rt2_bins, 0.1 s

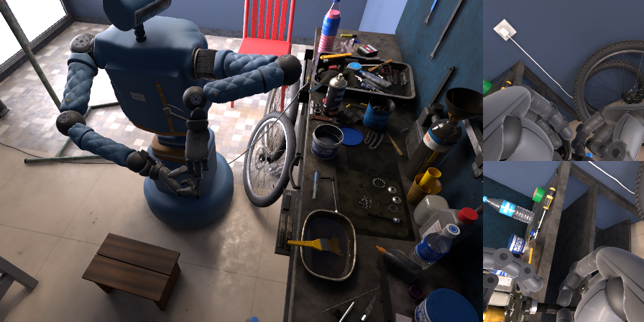R 504 311 85, -42 90 4, 81 40 -44, 0, tips 18 36 107, 24 52 109, 6 45 63, -14 43 56. L 505 303 136, 0 0 -100, -96 -26 0, 24, tips 17 -27 124, 25 -68 125, 6 -67 125, -13 -40 67. Camera 1057 563 876, -63 -13 -76, -20 98 0

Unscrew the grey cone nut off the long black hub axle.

0 128 128 128 128 128 128 255 128 128 128 128 128 128 128 128 128 128 128 128 128 128 128 128 128 95 190 128 128 128 128 128 128 128 128 128 128 128 128
